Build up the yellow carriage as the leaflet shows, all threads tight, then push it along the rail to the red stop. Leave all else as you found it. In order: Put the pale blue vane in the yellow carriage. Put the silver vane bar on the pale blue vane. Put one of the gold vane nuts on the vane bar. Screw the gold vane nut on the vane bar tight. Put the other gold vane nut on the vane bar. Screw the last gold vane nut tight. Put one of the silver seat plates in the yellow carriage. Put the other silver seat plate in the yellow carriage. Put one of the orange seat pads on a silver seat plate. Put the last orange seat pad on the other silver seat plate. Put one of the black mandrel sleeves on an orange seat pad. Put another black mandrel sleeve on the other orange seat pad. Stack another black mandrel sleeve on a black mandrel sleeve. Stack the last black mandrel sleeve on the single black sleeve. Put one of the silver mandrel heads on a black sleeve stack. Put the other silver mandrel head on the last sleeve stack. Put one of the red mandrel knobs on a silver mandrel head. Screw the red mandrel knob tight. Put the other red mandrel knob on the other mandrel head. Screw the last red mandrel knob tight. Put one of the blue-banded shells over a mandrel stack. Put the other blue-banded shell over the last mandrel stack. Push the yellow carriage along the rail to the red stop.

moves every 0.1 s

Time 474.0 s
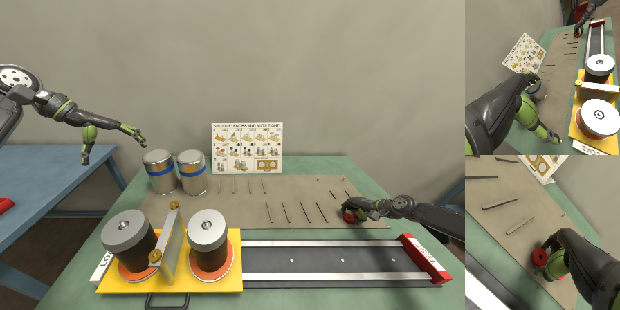C535 R630649348500600500474500596022t515521624i515572625m507544564r491541557l478541552e632563261 L419561340516597481424500435096t515524616i521382616m504381618r487381614l472384594e383555275 E500534

hold
R499488499m500501499r499502499l500501499
R496478498500499500500
R485474495501497500500
R473474492500495500500
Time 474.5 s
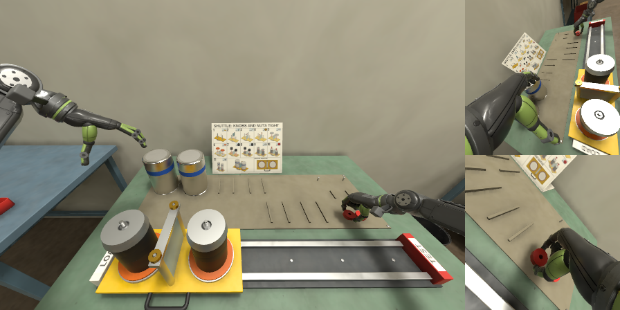C535 R625641347500600500471500596022t515521624i515572625m507545563r490543556l478542551e633560258 L419561340516597481424500435096t515524616i521382616m504381618r487381614l472384594e383555275 E500534

R462475489500493500500e504487489 Le500500501
R455477487500491500500
R451478486500490500500
R452479486499491500500
R452478486500491500500
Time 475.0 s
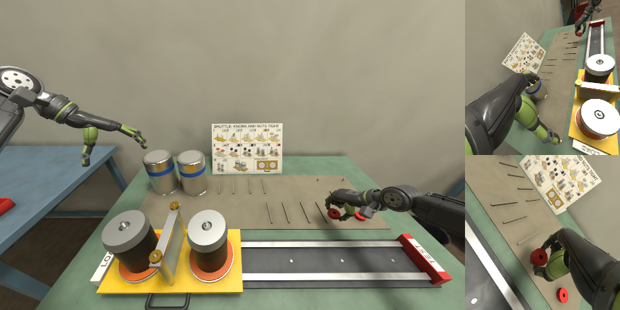C535 R601630340501600500455500590022t515521624i515572625m507545563r490543556l478542551e635556252 L419562340516597481424500435096t515524616i521382616m504381618r487381614l472384594e383556275 E500534

R452479485500491501500
R452479485499491501500
R451478486500490500500e497492509 Le499500501
R451479486500490500500e496491512
R452479486500491500500e494491516
